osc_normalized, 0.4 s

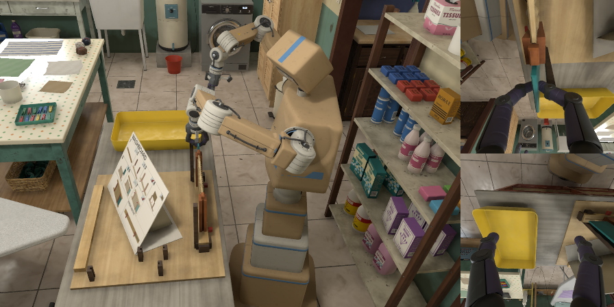R 423 -300 297, 19 6 -98, -26 97 1, 126, tips 0 -74 146, 0 74 147. L 416 -10 240, 4 -31 -95, 97 24 -4, 0, tips 0 7 145, 0 -8 146. Base. Camera 145 1245 1173, 8 -79 -61, -99 -14 4

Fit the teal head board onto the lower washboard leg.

[0.000, 0.000, 0.000, 0.000, 0.000, 0.000, -1.00, 0.000, 0.000, 0.000, 0.000, 0.000, 0.000, -0.003, 0.002, -0.142, 0.000, 0.000, 0.000, 1.00, 0.000, 0.000, 0.000, 0.000, 0.000, 0.000, 0.000, 0.000, 0.000]
